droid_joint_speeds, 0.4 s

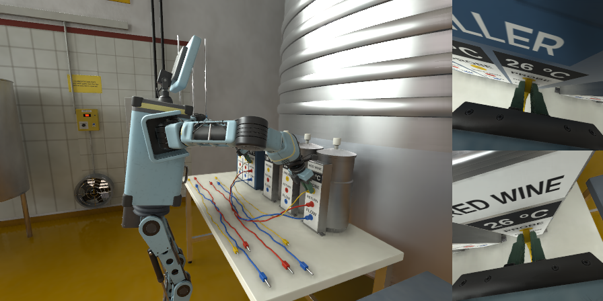R joints 108 54 -118 90 -111 44 -130, 595 -370 199, 55 -1 -83, -1 -100 0, 13. L joints 106 39 -114 93 -119 53 -110, 597 229 199, 56 1 -83, 2 -100 0, 13. Torso joints 512. Base. Camera -92 -1095 546, 35 92 -18, 93 -36 1

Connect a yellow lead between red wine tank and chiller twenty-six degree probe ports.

[-0.02, -0.04, 0.01, -0.08, 0.02, -0.03, -0.03, 1.00, -0.02, -0.03, 0.01, -0.08, 0.02, -0.03, -0.05, 1.00, 0.000, 0.000, 0.000, 0.000]
